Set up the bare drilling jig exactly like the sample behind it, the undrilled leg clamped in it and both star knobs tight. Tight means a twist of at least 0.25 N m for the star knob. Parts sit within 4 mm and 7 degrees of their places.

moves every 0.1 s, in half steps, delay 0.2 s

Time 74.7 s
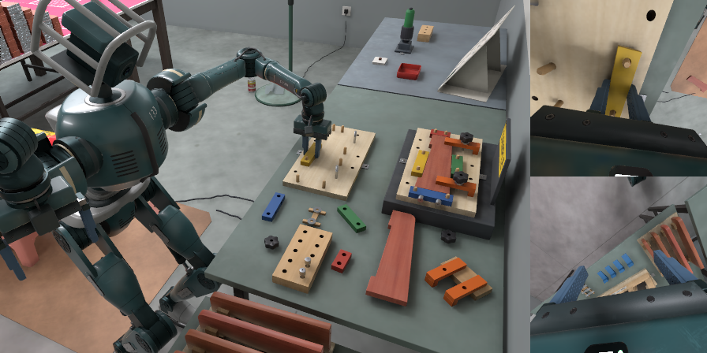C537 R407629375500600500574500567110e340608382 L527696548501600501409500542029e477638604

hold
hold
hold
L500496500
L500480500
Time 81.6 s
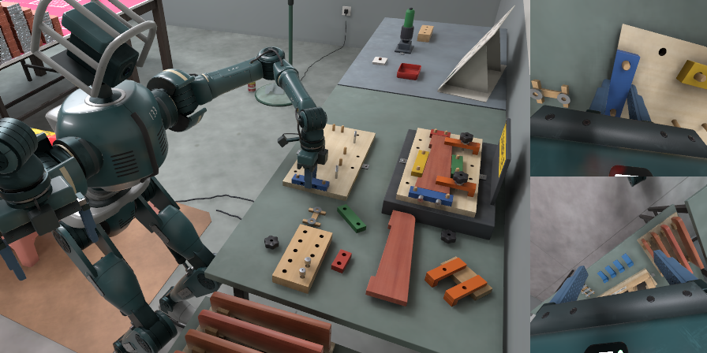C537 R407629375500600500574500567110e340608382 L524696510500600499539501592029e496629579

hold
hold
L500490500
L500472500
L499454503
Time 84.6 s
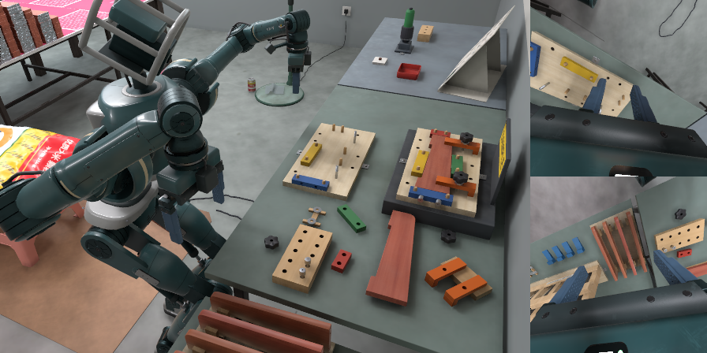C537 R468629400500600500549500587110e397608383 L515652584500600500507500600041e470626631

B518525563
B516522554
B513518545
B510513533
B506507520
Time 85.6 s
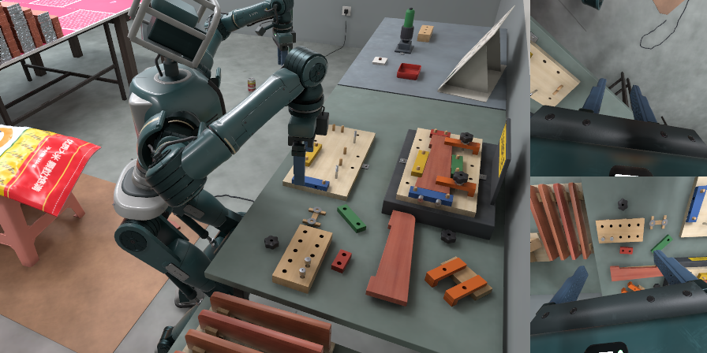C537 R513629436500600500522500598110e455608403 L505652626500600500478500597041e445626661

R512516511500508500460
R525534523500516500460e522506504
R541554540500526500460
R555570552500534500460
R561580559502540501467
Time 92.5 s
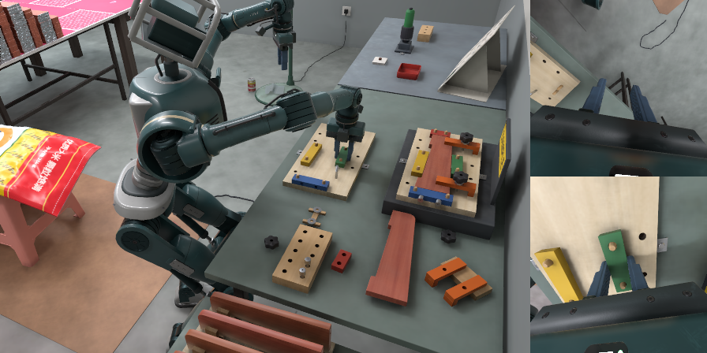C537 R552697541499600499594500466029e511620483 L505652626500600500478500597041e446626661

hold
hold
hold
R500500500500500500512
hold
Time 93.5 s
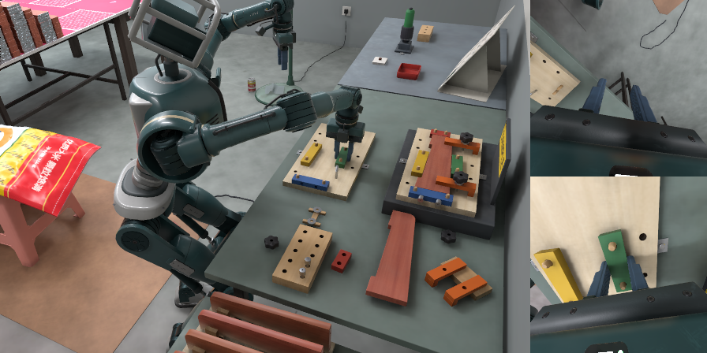C537 R552697541499600499594500466033e511621483 L505652626500600500478500597041e446626661

hold
R500488500
R500470500
R500454494
R497448481e491462479
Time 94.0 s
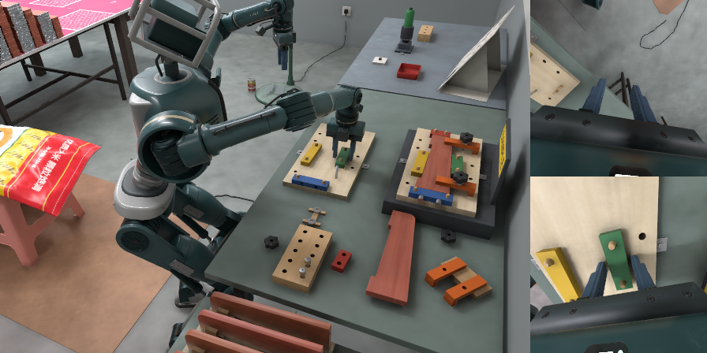C537 R552695541499600499594500466041e511620483 L505652626500600500478500597041e446626661

R494454453
R491464417500502500500
R490476390
R486484379500502500500
R485492374500504500504e469478390
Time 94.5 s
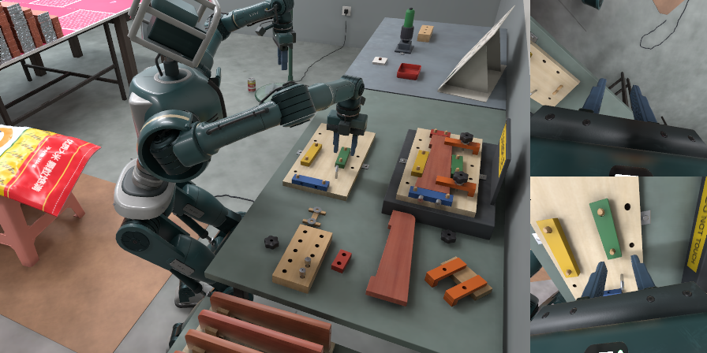C537 R550684527500600499594500465041e509611472 L505652626500600500478500597041e445626661

R487498375e463484397
R488502373500502500500
R486504372
R486506374499502502500e454528399
R487508377499504502500e451536404
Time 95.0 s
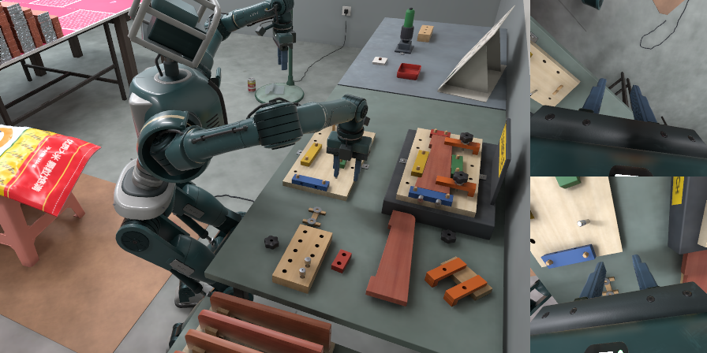C537 R546683493500600500593500463045e500606442 L505652626500600500478500597041e445626661

R487512375498504499500e445544409
R487512375
R486516379500502500500e444544431
R487520385500504500500e443546440
R490526398
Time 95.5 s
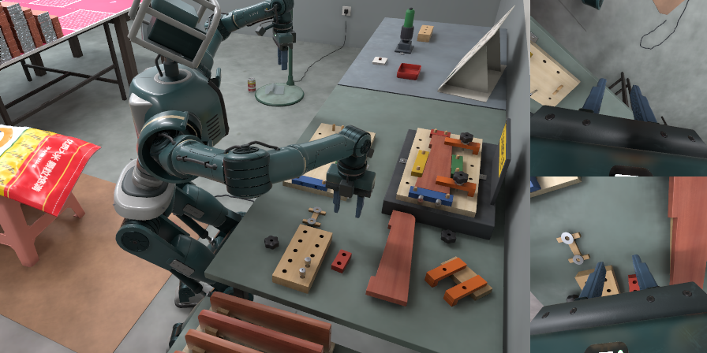C537 R542685458500600500592500461045e485615416 L505652626500600500478500597041e446627661

R493526417
R493530440
R496532462500502500500
R497524479
R500512492
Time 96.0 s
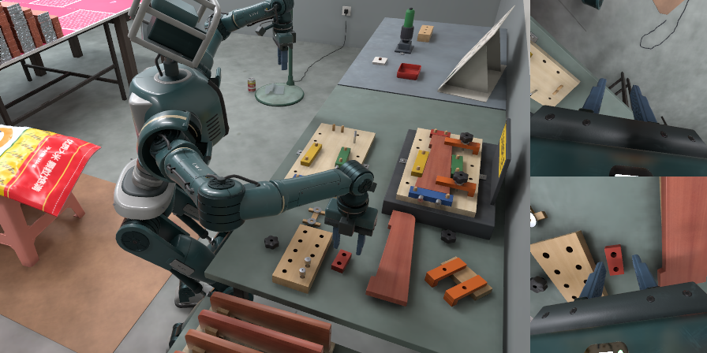C537 R540693436500600500591500460045e473625404 L505652626500600500478500597041e445626661

R501502498498500499500
hold
hold
R493506504500506500500
R485512509500512500500
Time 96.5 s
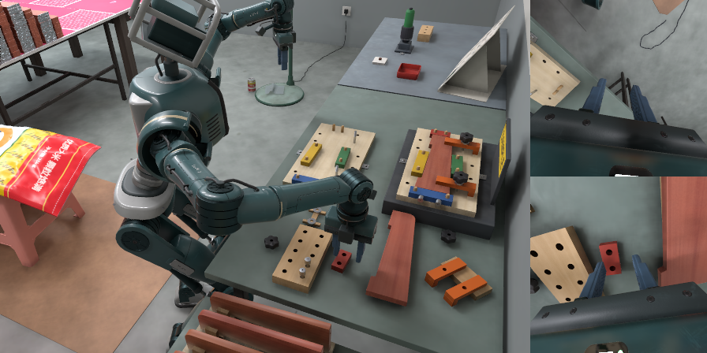C537 R540695434500600500591500459045e472627403 L505652626500600500478500597041e445626661

R485512509499512502500e493514494
R490510506499510502500
R494514500
R498516501
R500520500
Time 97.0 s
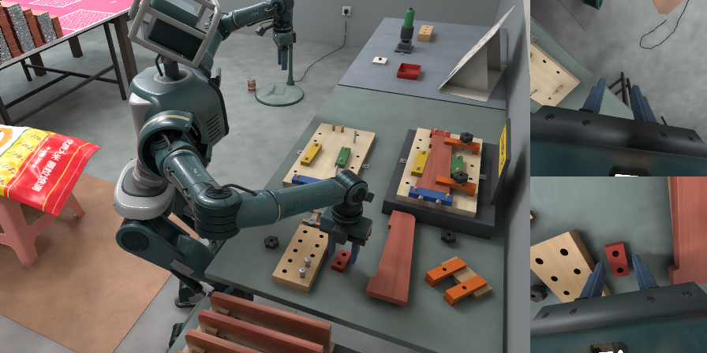C537 R537698435500600499587500451045e471629403 L505652626500600500478500597041e445626661

R500518500
R500512500
hold
hold
R500500500500500500460
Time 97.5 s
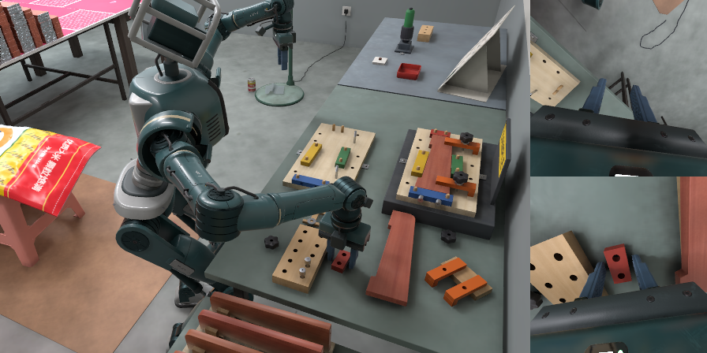C537 R536702435500600499587500451045e472630403 L505652626500600500478500597041e446626661

R500500500500500500460
R500500500500500500460
R500500500500500500467
hold
hold
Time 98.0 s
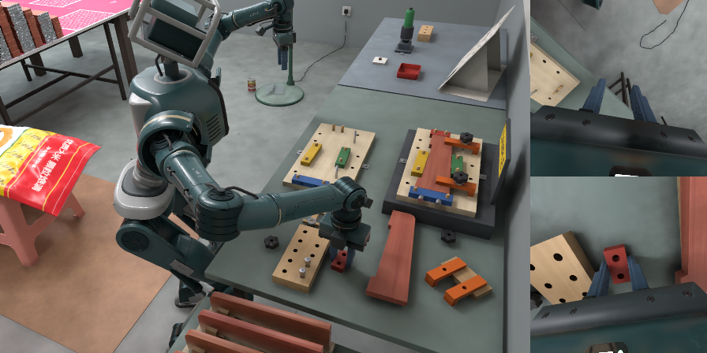C537 R536702435500600499587500451029e472630403 L505652626500600500478500597041e446626661

R500496500
R500478500
R500456500
R500428500
R500404500
R500394500
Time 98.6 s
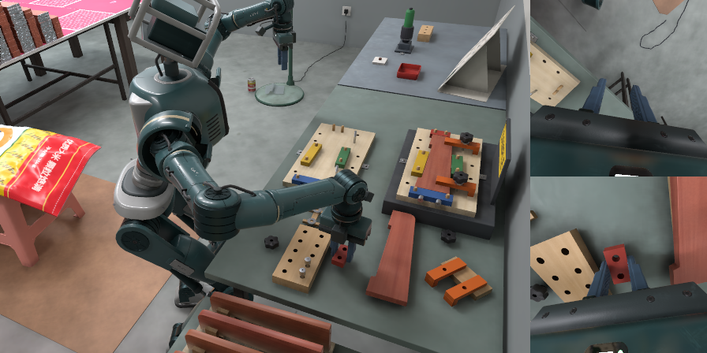C537 R537695435500600499587500451029e471629402 L505652626500600500478500597041e446626661

R498400501e497468505
R498422501500500500500
R500448500
R501476498
R500494500
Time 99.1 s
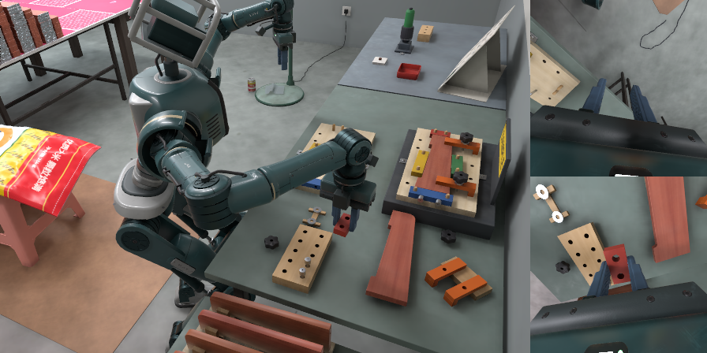C537 R536670435500600500587500451029e469622403 L505652626500600500478500597041e446626661

hold
hold
B500499504
B503497516
B506495533
B510492549
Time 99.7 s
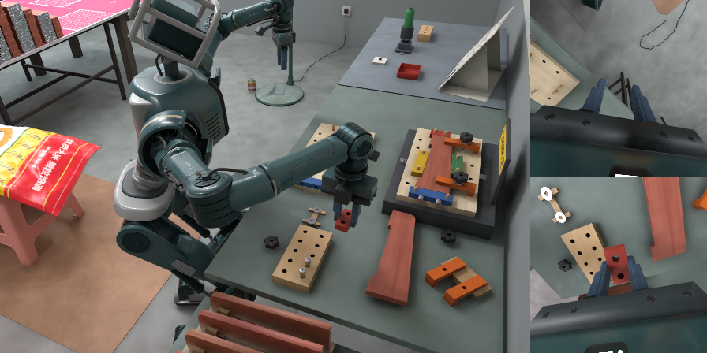C537 R537668436500600500588500452029e470621403 L504652627500600500477500597041e445626661

B512491559
B512490564
B512490563
B511491557
B509493546
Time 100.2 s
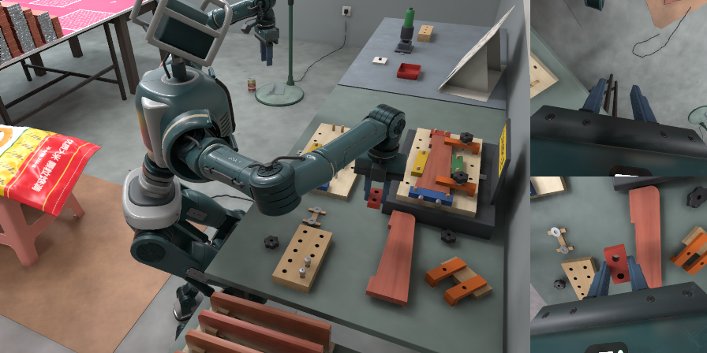C537 R560668458500600500596500471029e498621411 L488652638500600500457500590041e425626659

B506495532
B503498515
hold
hold
hold
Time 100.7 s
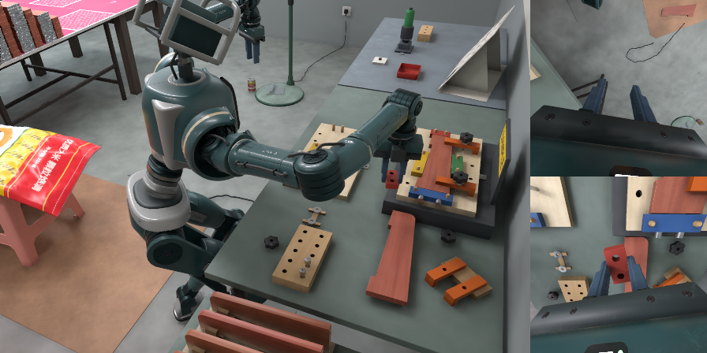C537 R572668473500600499599500483029e519621421 L478652643500600500446500584041e410626655

hold
hold
R496502524500492500500
R491506552500482500500
R487510583500472500500
R483512607500464500500
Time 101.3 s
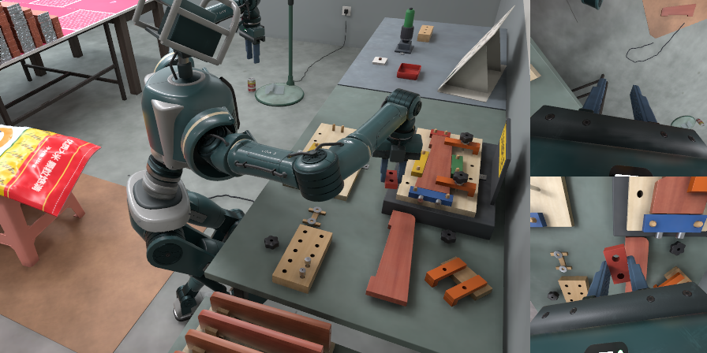C537 R571669475500600500599500485029e519621421 L478652643500600500446500584041e410626655

R481514620500460500500e544476574
R480514625500458500500e543476583
R480514625503456499500e541484589
R479516626503456499500
R479516626502458501500
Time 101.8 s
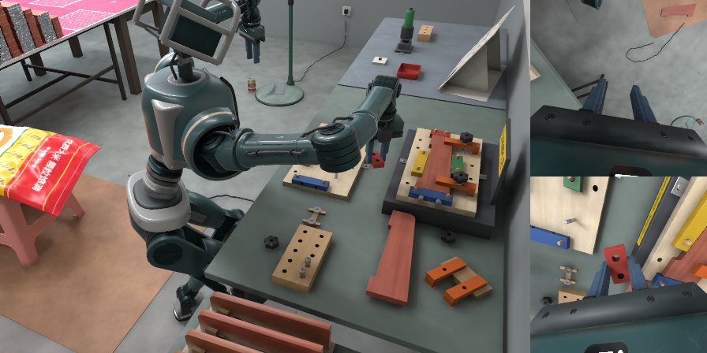C537 R567672504500600499598500519029e530616439 L478652643500600500446500584041e410626655

R480516625500458500500
R480516625501456498500
R480518625501456498500e510506613
R482518626501458498500
R482520623501458498500
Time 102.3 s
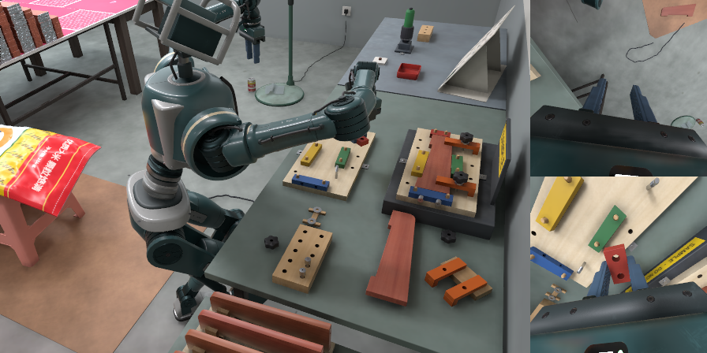C537 R561676538500600499582501557029e539616468 L478652643500600500446500584041e410626655

R482522619503460499500
R485524611503462499500
R487524593501468498500
R490522575501474498500
R494524554501482498500
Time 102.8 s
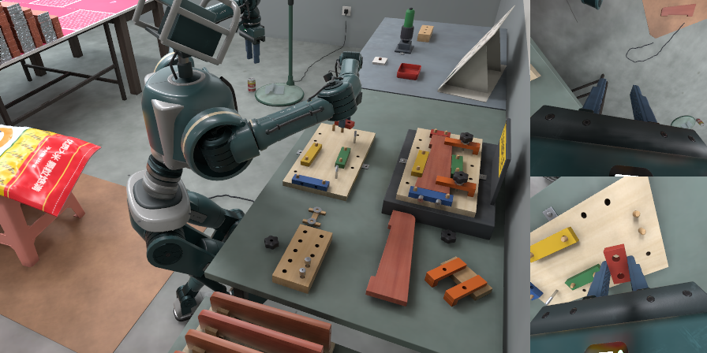C537 R556682572499600500554500584029e536622500 L478652643500600500446500584041e410626655

R498524535501488498500
R500516517
R501504506500498500500
R501500498
hold
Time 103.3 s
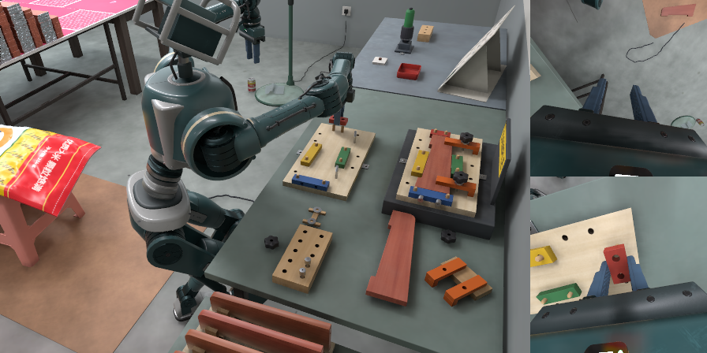C537 R554688585500600500540500592029e530628514 L478652643500600500446500584041e410626655

hold
R502506501498500496500
R502512501496500495500
R500516500
R500518500
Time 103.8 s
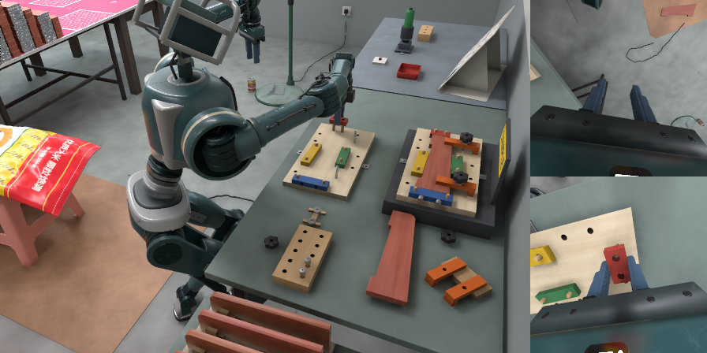C537 R554689585501600499539500592029e530628515 L478652643500600500446500584041e410626655

R500524500
R500528500
R500526500
R500520500
hold
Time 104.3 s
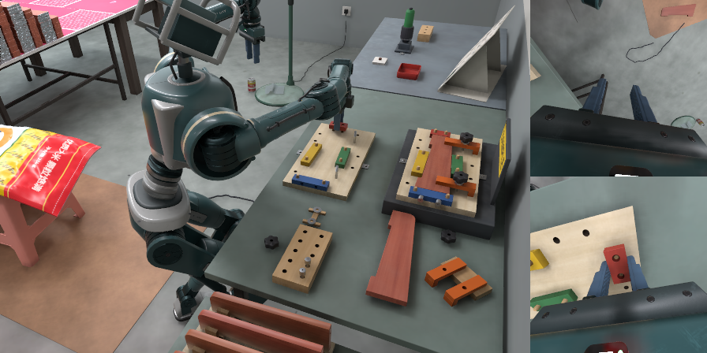C537 R554695585502600498539501592029e530631515 L478652643500600500446500584041e410626655

R500502500
hold
hold
R500500500498500499512
hold
R500500500500500500500
